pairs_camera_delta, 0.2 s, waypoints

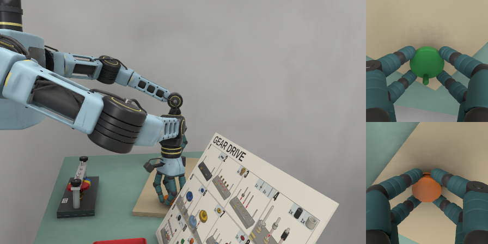R -40 230 928, -4 98 17, -65 -16 74, 9, tips 19 -13 129, 19 12 129, -19 13 130, -19 -14 130. L -41 125 1350, -3 98 18, -86 6 -51, 28, tips 19 22 131, 19 -22 131, -19 -22 131, -19 21 131. Base. Camera 424, 3 -98 -17

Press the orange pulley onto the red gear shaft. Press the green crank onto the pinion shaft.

R: position x=-16 y=-36 z=-6 rotation rx=+0.2 ry=-2.7 rz=-0.7 grip=-9 thumb thumb_x=-1 thumb_y=+5 thumb_z=-2 index index_x=+0 index_y=-11 index_z=-4 middle middle_x=+0 middle_y=-10 middle_z=-4 ring ring_x=+0 ring_y=+12 ring_z=-5 | L: position x=+1 y=-58 z=-10 rotation rx=-0.1 ry=-0.1 rz=+0.1 grip=-15 thumb thumb_x=+0 thumb_y=-7 thumb_z=-2 index index_x=+0 index_y=+12 index_z=-3 middle middle_x=+0 middle_y=+11 middle_z=-3 ring ring_x=+0 ring_y=-10 ring_z=-4 | base forward=+0 left=+0 turn_left=+0.0
